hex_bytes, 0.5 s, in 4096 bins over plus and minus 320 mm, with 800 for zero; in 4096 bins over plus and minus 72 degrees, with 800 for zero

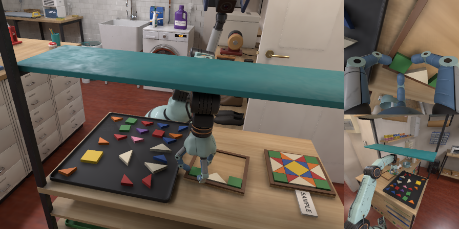R 100 530 622, 1 100 1, 95 0 -32, 47, tips 0 -31 132, 29 14 133, -28 14 132. Base. Camera 547, 2 47 88, 100 -4 0

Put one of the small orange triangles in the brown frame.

8087EF79180080080EAA48008018067F880C8017FF808800800800800
